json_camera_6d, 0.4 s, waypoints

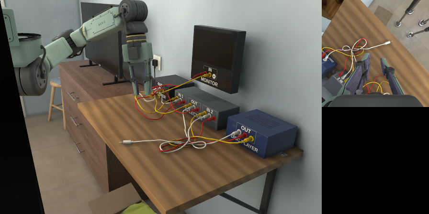R -62 -58 860, 10 97 20, -96 4 27, 28. Base. Camera 458, 2 -92 -38
{"arm": {"position": [-0.062, -0.058, 0.860], "rotation": [-0.255, 0.222, -0.941, -0.962, 0.038, 0.269], "gripper": 0.028}, "base": [0.000, 0.000, 0.000]}

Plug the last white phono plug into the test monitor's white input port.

{"arm": {"position": [-0.107, -0.007, 0.841], "rotation": [-0.820, 0.066, -0.569, -0.567, -0.234, 0.790], "gripper": 0.028}, "base": [0.000, 0.000, 0.000]}
